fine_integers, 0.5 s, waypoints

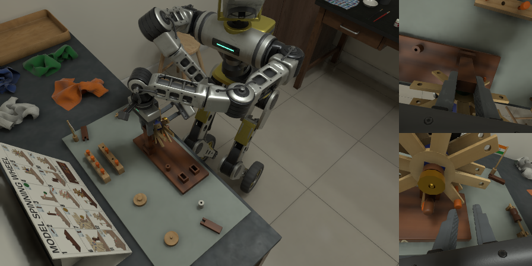R 402 -80 94, 79 -44 -41, -20 -83 51, 24. L 500 -52 145, 3 0 -100, -23 -97 -1, 25. Base. Camera 944 473 938, -52 -36 -77, -59 81 2
40206,-8008,9402,22472,1028,12305,2360,49974,-5219,14514,-31187,3576,-439,2490,0,0,0

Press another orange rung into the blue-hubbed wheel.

42536,-19158,10152,21791,3454,11127,2360,49679,-5309,14218,-31149,3703,-268,9,3,-1,-4
